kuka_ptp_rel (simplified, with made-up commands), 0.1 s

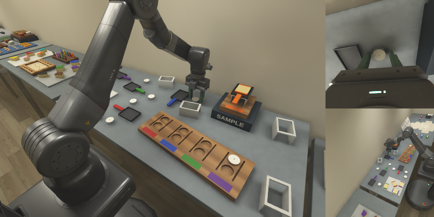R joints 2 56 67 0 57 4, 664 -89 21, 0 0 -100, -11 -99 0, 54. Torso joints 500. Base. Camera 26 -385 512, 60 50 -62, 60 -80 -5

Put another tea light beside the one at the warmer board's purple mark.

GRIP(34.8)
